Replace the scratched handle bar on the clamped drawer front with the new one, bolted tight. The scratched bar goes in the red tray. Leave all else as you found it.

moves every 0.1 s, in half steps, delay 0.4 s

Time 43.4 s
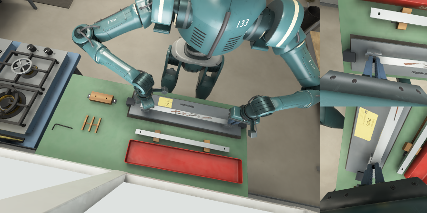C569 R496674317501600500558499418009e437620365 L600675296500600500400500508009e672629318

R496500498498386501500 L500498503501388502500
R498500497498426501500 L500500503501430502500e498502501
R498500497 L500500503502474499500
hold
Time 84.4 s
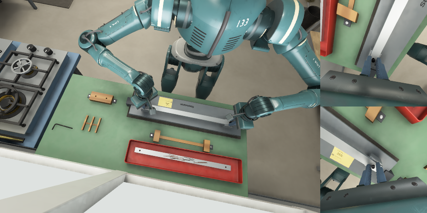C569 R495675317500600500438500422015e439627367 L600676297500600500480500598015e673624317

R500500500500382500500 L500500500501382502500
R500500500500382500500 L500500500500380500500
R500500500500380500500 L500500500500380500500
R499500498500380500500 L500500500501380502500
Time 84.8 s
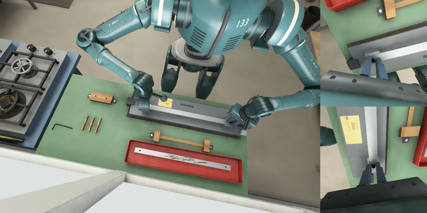C569 R495675317500600500522500402015e438625366 L600676297500600500411500546015e673627317

R500500500500380500500 L500500500501380502500
R500500500502388499485 L500502500500388500485
R500500500502430499500 L500500500500430500500
R500500500500484500500 L500500500500484500500
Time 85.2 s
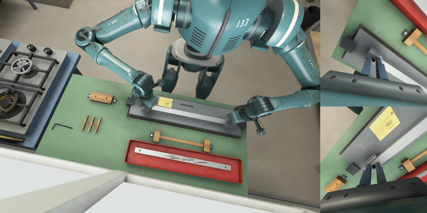C569 R495675317500600500589500455015e438623366 L600676297500600500408500460015e672630318

R497500500498546501500 L500500500500546500500
R497500500498594501500 L500500500499594498500
R497500500501616502500 L500500500499616498500
R497500500501622502500 L500500500499620498500e504478492
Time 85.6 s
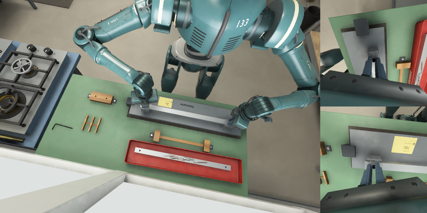C569 R496675317500600500598500517009e438622365 L600676297500600500451500413009e671632319

R497500500500624500500e501504502 L500500500499620498500
R497500500498624501500 L500500500499620498500
R497500500500622503500 L500500500500620500500
R497500500501622502500 L499500498500620500500
